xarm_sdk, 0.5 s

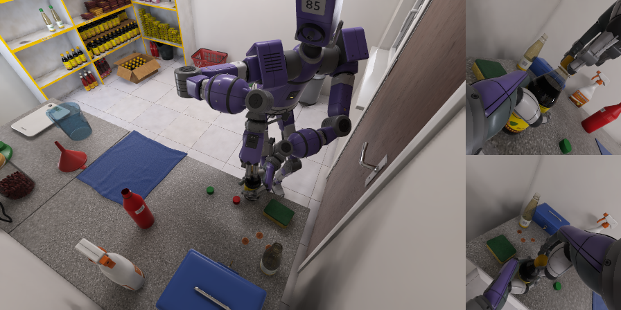R 448 -365 1044, 0 5 -100, 82 -57 -3, 21, tips 14 27 124, 24 63 125, 6 63 125, -10 43 56. L 445 -395 940, -2 -97 -26, -100 2 0, 20, tips 15 -26 123, 21 -65 124, 5 -55 124, -13 -64 121. Camera 841 -563 1632, -62 20 -76, 30 95 0
right.set_servo_cartesian([447.5, -364.7, 1044.3, -178.2, -2.1, 55.1])
right.set_gripper_position(183)
right.move_thumb(14.4, 27.4, 124.4)
right.move_index(23.5, 63.1, 125.3)
right.move_middle(5.8, 63.0, 124.6)
right.move_ring(-10.0, 42.7, 55.7)
left.set_servo_cartesian([445.1, -395.2, 940.1, 179.1, -75.0, -90.2])
left.set_gripper_position(175)
left.move_thumb(14.9, -25.5, 122.7)
left.move_index(20.5, -65.3, 124.1)
left.move_middle(4.7, -55.3, 123.7)
left.move_ring(-12.6, -64.4, 120.7)

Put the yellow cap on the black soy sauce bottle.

right.set_servo_cartesian([447.7, -364.6, 1042.1, -177.5, 0.7, -2.6])
right.set_gripper_position(55)
right.move_thumb(17.5, 38.4, 121.3)
right.move_index(22.5, 57.1, 123.3)
right.move_middle(5.8, 59.2, 122.8)
right.move_ring(-10.0, 42.8, 55.6)
left.set_servo_cartesian([445.4, -396.1, 940.0, 179.7, -74.9, -90.7])
left.set_gripper_position(40)
left.move_thumb(15.0, -39.7, 120.1)
left.move_index(21.0, -60.0, 122.5)
left.move_middle(4.8, -52.1, 122.5)
left.move_ring(-12.2, -58.9, 118.9)
